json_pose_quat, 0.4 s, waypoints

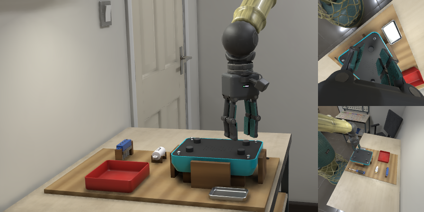R 525 83 1002, 0 0 -100, 82 58 0, 44. Base. Camera 395 1362 1339, 25 -95 -20, -97 -25 -4
{"arm": {"position": [0.525, 0.083, 1.002], "rotation": [0.001, -0.460, -0.888, 0.000], "gripper": 0.044}, "base": [0.000, 0.000, 0.000]}

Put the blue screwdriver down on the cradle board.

{"arm": {"position": [0.524, 0.083, 0.959], "gripper": 0.032}}
